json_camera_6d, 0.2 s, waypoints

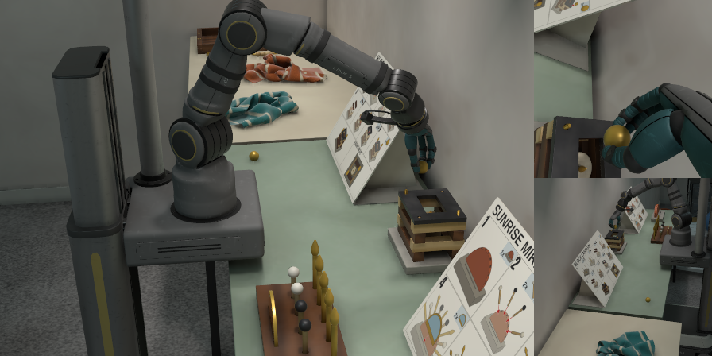R 320 -26 1568, 10 94 33, 60 -32 73, 21, tips 12 23 104, 17 56 105, 3 57 105. Base. Camera 836, -3 -91 -42
{"arm": {"position": [0.320, -0.026, 1.568], "rotation": [-0.794, -0.129, 0.594, 0.600, -0.324, 0.732], "gripper": 0.021, "thumb": [0.012, 0.023, 0.104], "index": [0.017, 0.056, 0.105], "middle": [0.003, 0.057, 0.105]}, "base": [0.000, 0.000, 0.000]}

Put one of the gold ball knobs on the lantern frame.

{"arm": {"position": [0.372, 0.016, 1.532], "rotation": [-0.870, -0.142, 0.471, 0.489, -0.370, 0.790], "gripper": 0.007, "thumb": [0.013, 0.041, 0.098], "index": [0.018, 0.044, 0.101], "middle": [0.004, 0.049, 0.102]}, "base": [0.001, 0.000, 0.000]}
